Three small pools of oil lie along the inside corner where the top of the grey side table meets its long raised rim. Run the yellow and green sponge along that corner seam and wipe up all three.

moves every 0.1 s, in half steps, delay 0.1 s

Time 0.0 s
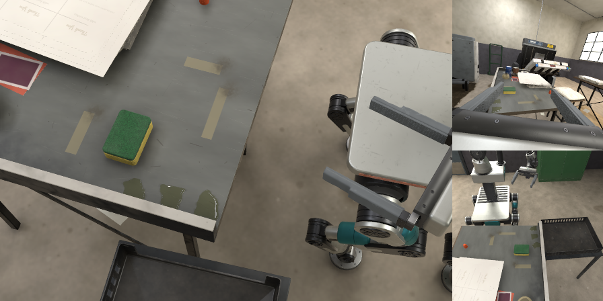C564 R545685345419510558558499582128e622598335

hold
R480506505499498496500
R449516511495496491500
R412528520492492484500
R383538523489490480500
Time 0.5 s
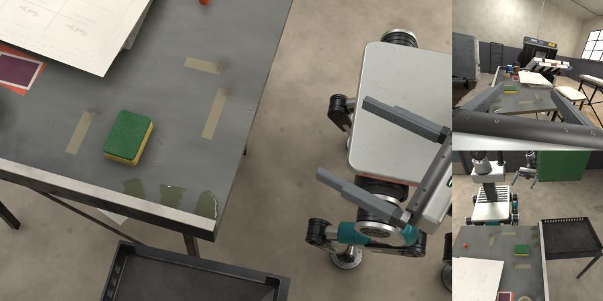C564 R541686346418513557557498582128e620597335

R367544526488488477500
R361550526485486474500
R360552529484486472500
R359552527484484472500
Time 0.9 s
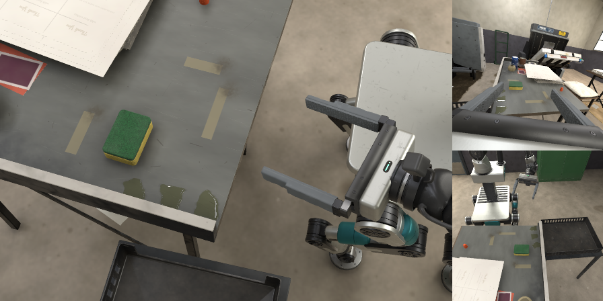C564 R520693350418527550552497586128e610596340

R359554527484484472500
R361556526483484470500
R362560528484486472500
R364560528485486475500
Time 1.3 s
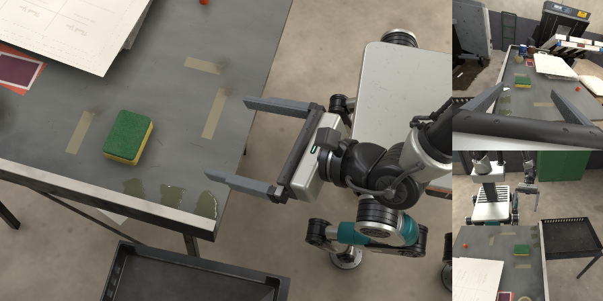C564 R495703355421545540544497590128e594597348

R364564528487488479500
R365564527489488480500
R367568526490490482500
R369572526490490482500
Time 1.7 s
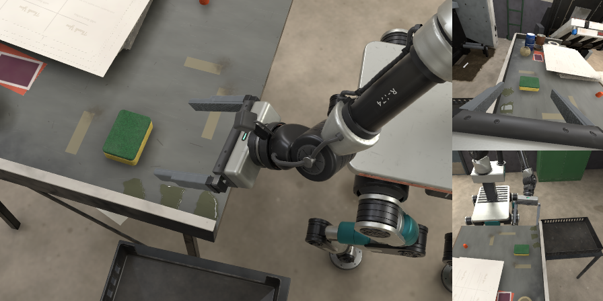C564 R476712359424555534539498592128e584602353

R379572522488490483500
R393566520488490485500
R420550515
hold
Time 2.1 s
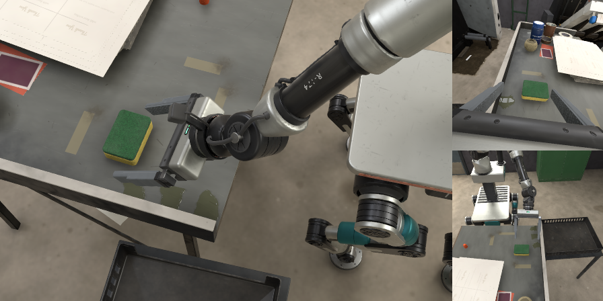C564 R458723363428564527534499594128e569614360

R479512501497496497500
hold
hold
R499500498500500500500
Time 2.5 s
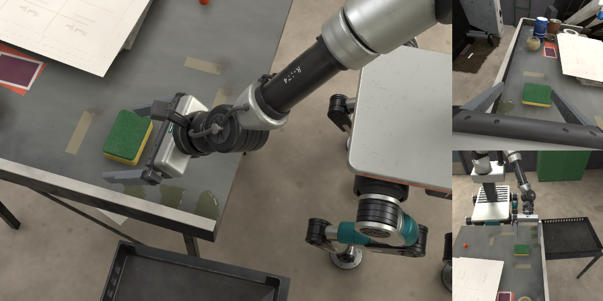C564 R453726364429566525533500595128e565618363

hold
hold
R503504522500500500493
R504510543500502500486
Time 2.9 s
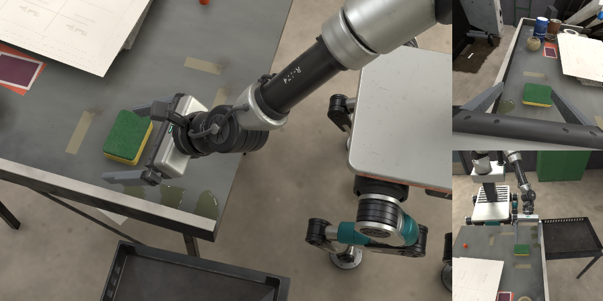C564 R453726364429566525533500594128e565618363

R500520557
R497532554499502498496
R494544538499500498500
R489550525500500500497
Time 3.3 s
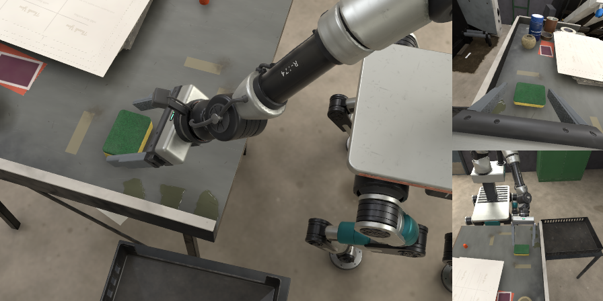C564 R453730373429566525534500594110e564619364

R489552510
R489548506
R491532505
R495518504
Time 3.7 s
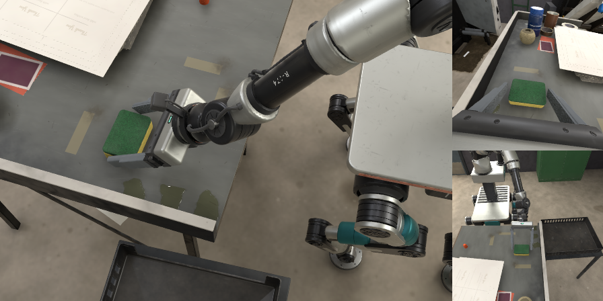C564 R452738374429566525533500594107e561626363

hold
R500502500500500500471
hold
hold
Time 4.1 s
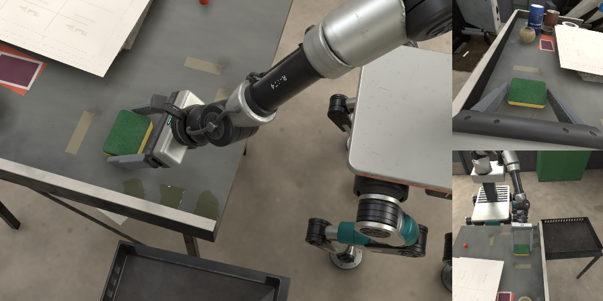C564 R451738374429566525534500594083e561627363

hold
hold
hold
R514480487500492500500
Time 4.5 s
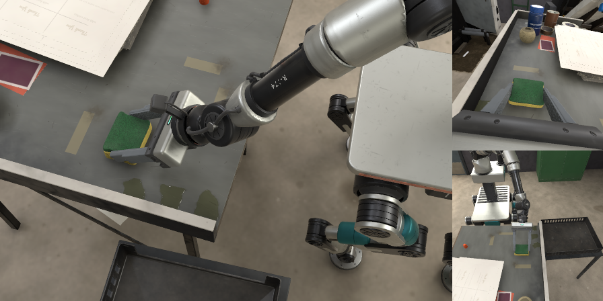C564 R451738374429566525534500594080e561627363

R528460476500482500500
R539454466499470498500e520426529
R544464462499460498500e504424568
R540482461499450498500e488436606
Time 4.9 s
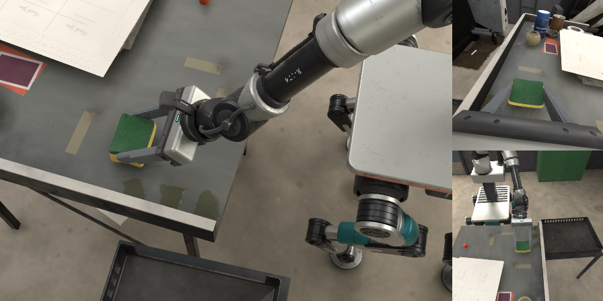C564 R456733370427566516521500598079e563617367

R536490458500442500500e479452630
R539496453500436500500e475468650
R544500449498434501500e474486676
R546500448498438501500e472512704
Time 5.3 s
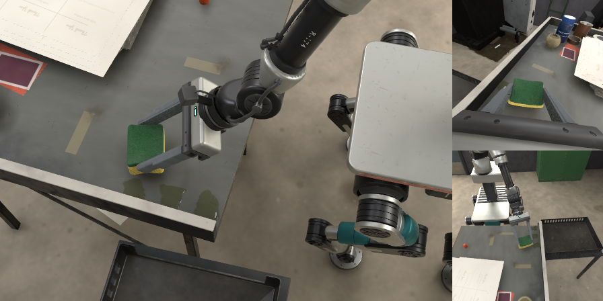C564 R463732363426567492489499599079e560611388

R545500453498440501500e476542722
R543496453498442501500e487564722
R544492455498440501500e500578703
R547492452497436503500e510580672
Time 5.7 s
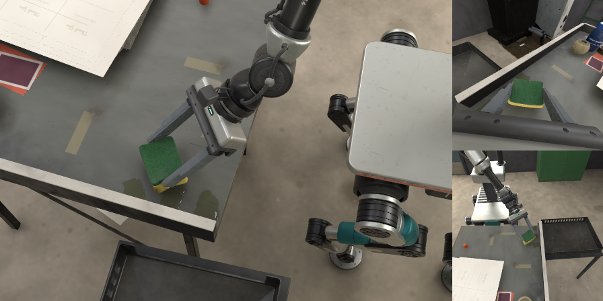C564 R471733356433567469458499591079e557618420

R553494452497434503500e514574633
R557496451497434503500e515562599
R560500452498434501500
R560502454498434501500
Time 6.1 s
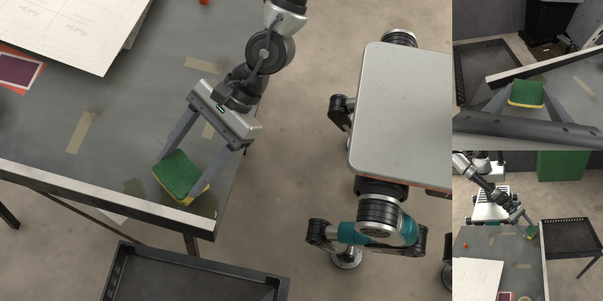C564 R479732349445566450432499573079e558626435

R563504455499434498500
R560504458499438498500e494510494
R553504465499446498500e491500480
R542502473498460501500e490498478
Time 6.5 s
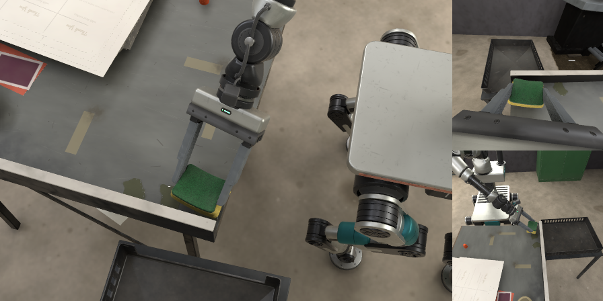C564 R489733341469567432409500542079e559630438

R525500485498476501500e494496483
Re497498491
R503500497
hold
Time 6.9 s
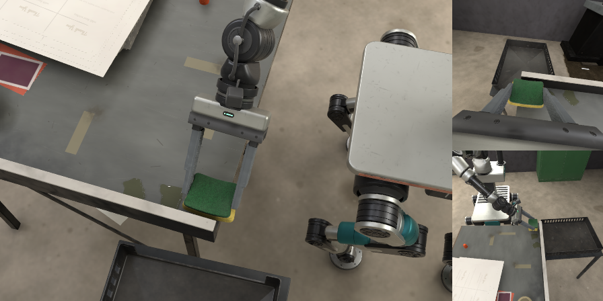C564 R493733339476566429405500532079e558629437

hold
R494516496
R491532492e487522486
R487540492e483528481
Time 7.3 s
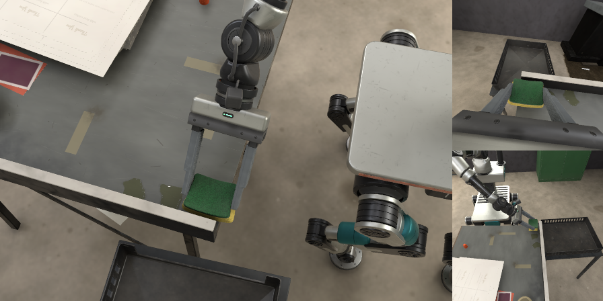C564 R492735339476566429405500532079e557631436

R483534493e484522478
R472520497e486512471
R461512497e485506461
R448506497e483502451
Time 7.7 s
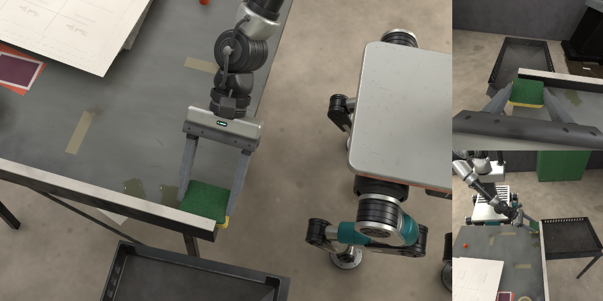C564 R489739338476566428405500532080e555633433

R441504499e483500444
R432504506e481504439
R426502513e482506436
R422502518
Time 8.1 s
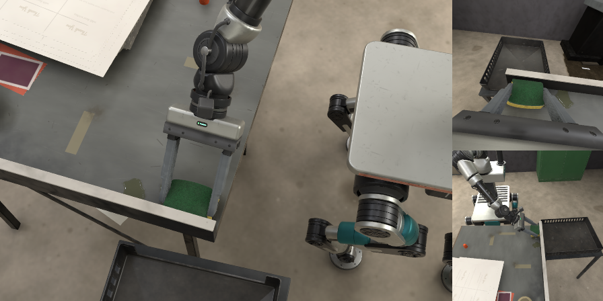C564 R480739338477566428405501532080e553633425

R420502521
R419502523
R419502523
R419502523e484550455
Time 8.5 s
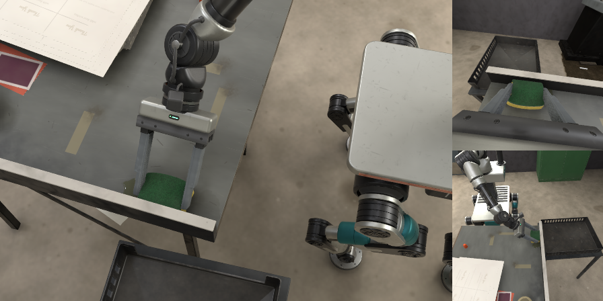C564 R468739342477566428405501531080e550636417

R421502523
R421502523
R425502521
R446502514
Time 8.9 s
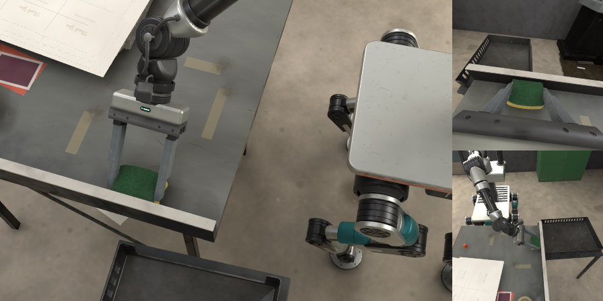C564 R455739347477566428405501531080e547649409

R468504507
hold
hold
hold
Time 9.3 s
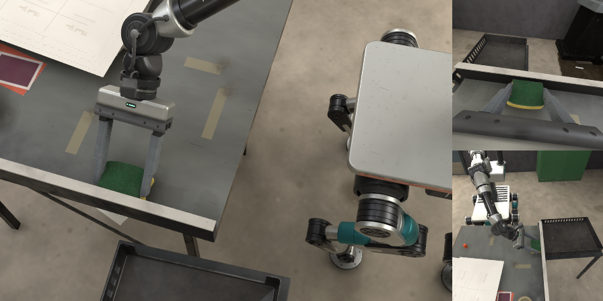C564 R451739348477566429405500532080e547654407

hold
R502480518500506500500
R507460538500512500500
R504450549501524502500
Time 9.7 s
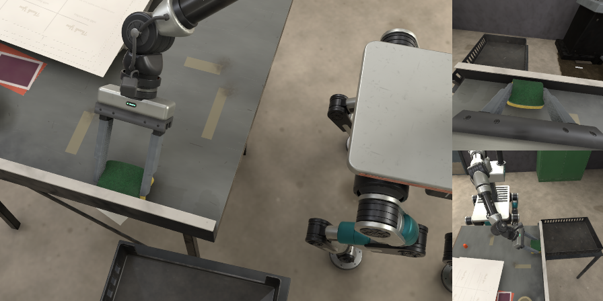C564 R451737350475566429406500534080e547649409

R504458549501538502500
R500474538500552500500
R496486533500560500500
R495492529499566498500
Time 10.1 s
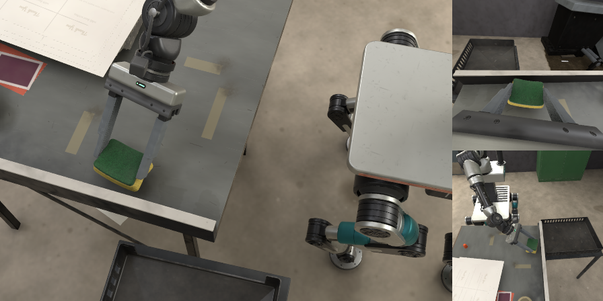C564 R451731356458565437417500556079e551633417

R495498529501568497500
R500502530501568497500e520518597
R500502530501568497500e517562612
R501500534502568499500
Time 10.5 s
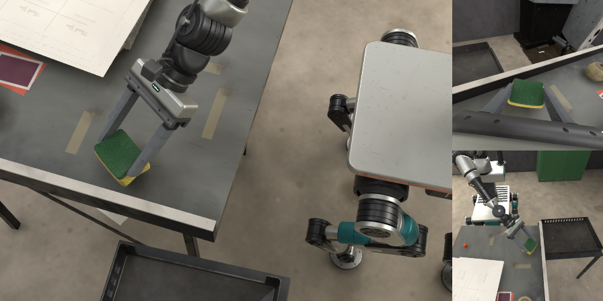C564 R451732361438566457443501582079e554632429

R495492535501570502500
R493490534501570502500
R495494534501570502500
R498498530501570502500
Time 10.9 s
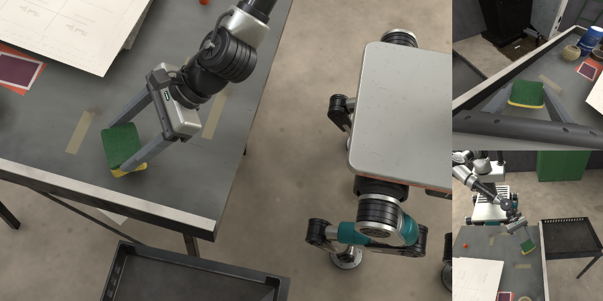C564 R450731365428566480473500596079e555641436

R501504529501570502500e476528443
R503508528501568502500e476530436
R504514530500564500500e478532436
R506530530500552500500e480538441
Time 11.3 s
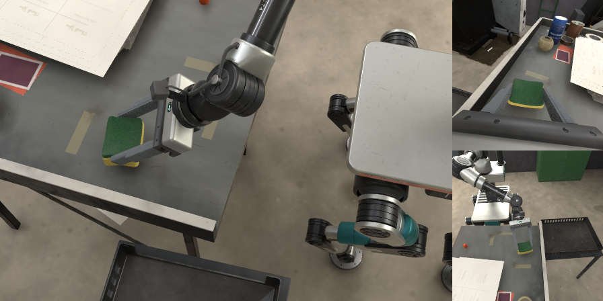C564 R451732370425566508511500599079e551646429

R507544527500540500500
R505542520502524499500
R502526512
hold
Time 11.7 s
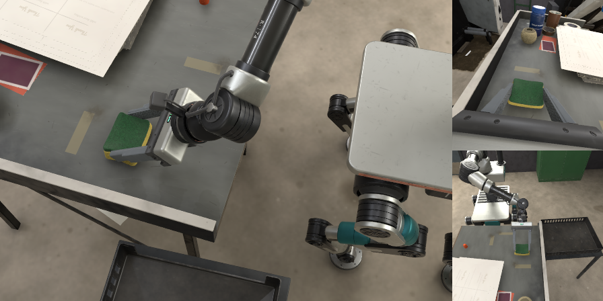C564 R451738374429566524533500595080e549652420

hold
R501502502
hold
R500500500500500500540
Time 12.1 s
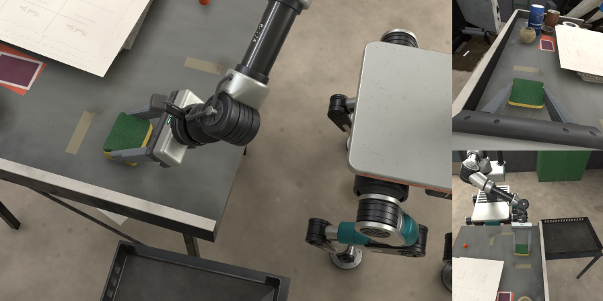C564 R451738374429566525533500594080e548652420

R500500500500500500540
R500500500500500500533
R500500500
hold
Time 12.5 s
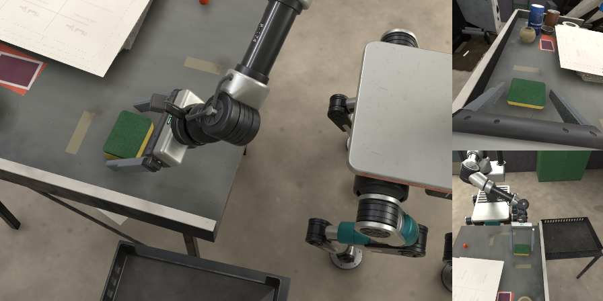C564 R451738374429566525533500594121e549652420

hold
R502486499
R508458497
R509424497e507452514
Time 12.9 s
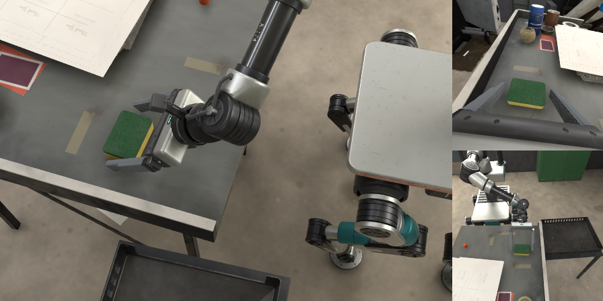C564 R452736374429566525533500594121e549651420

R509396497499500498500e510438518
R502388499499500496500e512436517
R494392502498500494500e513438513
R492418503498500494500e508456506
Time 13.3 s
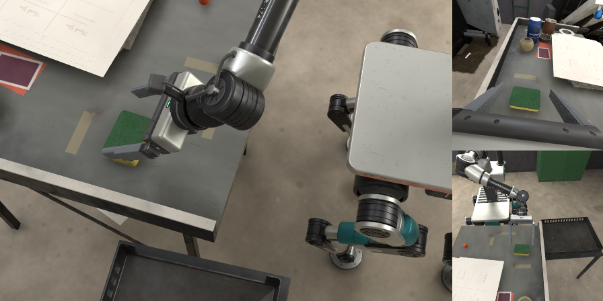C564 R453722374430567525533500594121e550643423

R492450503
hold
hold
hold
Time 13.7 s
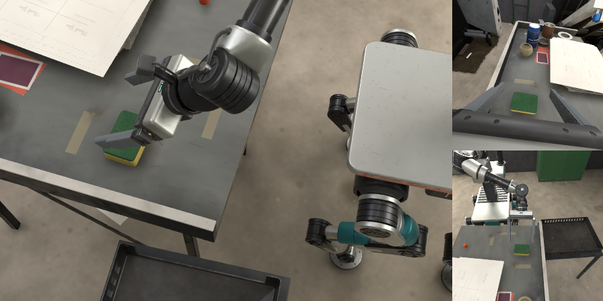C564 R452713374431569524533500594121e551637424

hold
hold
hold
hold
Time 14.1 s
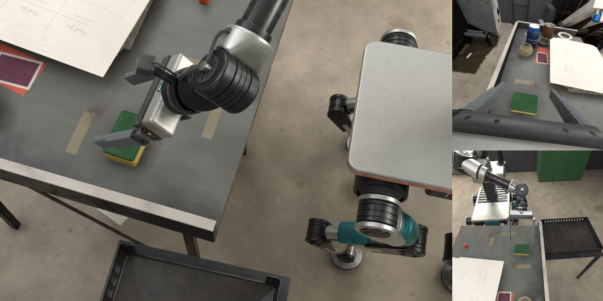C564 R452713374431569524533500594121e551637424

hold
hold
hold
hold
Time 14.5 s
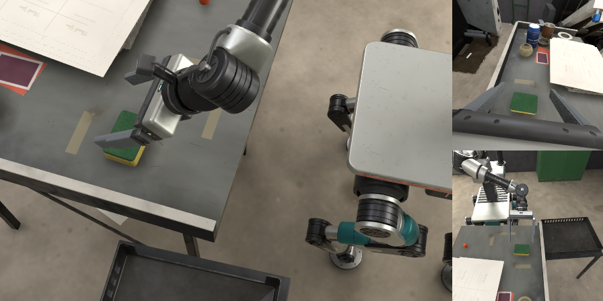C564 R452713374431568524533500594121e551637424

hold
hold
hold
hold
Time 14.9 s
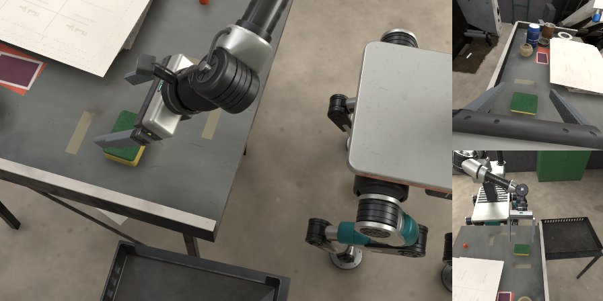C564 R452713374431568524533500594121e551637424

hold
hold
hold
hold
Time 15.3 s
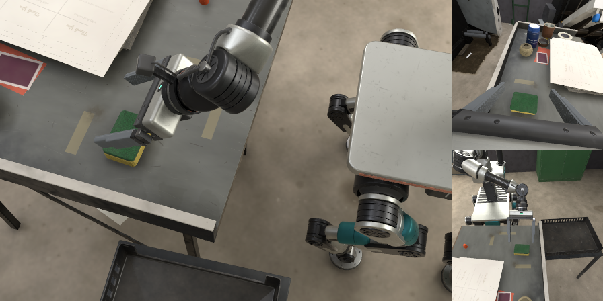C564 R452713374431568524533500594121e551637424

done
